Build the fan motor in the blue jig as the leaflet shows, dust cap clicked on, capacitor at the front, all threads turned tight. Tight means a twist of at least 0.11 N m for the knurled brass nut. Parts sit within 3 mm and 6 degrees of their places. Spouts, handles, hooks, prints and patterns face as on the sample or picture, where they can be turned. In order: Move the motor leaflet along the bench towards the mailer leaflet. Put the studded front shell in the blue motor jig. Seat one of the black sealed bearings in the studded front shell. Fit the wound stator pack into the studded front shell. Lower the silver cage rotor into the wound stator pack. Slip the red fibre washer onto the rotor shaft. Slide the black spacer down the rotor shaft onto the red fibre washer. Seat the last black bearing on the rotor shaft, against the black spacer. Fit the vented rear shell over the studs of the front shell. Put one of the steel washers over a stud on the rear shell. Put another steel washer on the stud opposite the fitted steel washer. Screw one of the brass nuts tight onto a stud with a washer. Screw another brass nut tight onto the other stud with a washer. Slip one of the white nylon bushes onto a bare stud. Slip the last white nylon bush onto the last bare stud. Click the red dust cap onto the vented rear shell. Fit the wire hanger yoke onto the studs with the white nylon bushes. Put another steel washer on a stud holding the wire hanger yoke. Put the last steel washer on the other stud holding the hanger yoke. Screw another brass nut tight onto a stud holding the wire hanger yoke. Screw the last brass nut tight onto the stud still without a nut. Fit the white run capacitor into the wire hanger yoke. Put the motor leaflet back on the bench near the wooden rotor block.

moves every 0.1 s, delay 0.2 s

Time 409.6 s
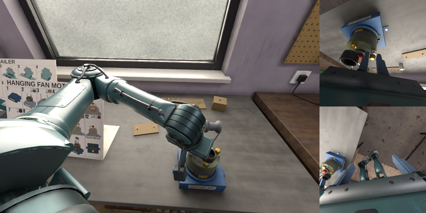C538 R598564262500600501558500418110e627530195 L525599321524590536416500555021e450550343

L499500501500541501500
L499500501500551500500e453487491
L499500501500550500500
L500500501500549500500
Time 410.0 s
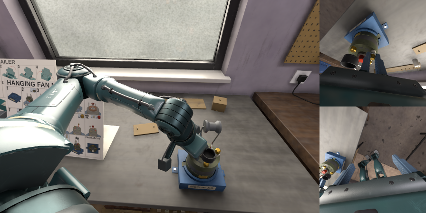C538 R598564262500600501558500418110e627530195 L525599321535590525443500582015e442549342

L500500501500548500500
L500500501500547500500
L500500502500547500500e502496501
L501500502501548500500
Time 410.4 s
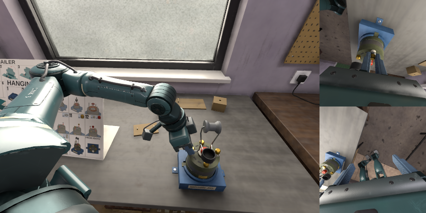C538 R598564262500600501558500418110e627531195 L525599321543590495509501600015e428546339

L501500502501550500500
L501500501501554499500
L501500500500532499510
L500500500501488500506
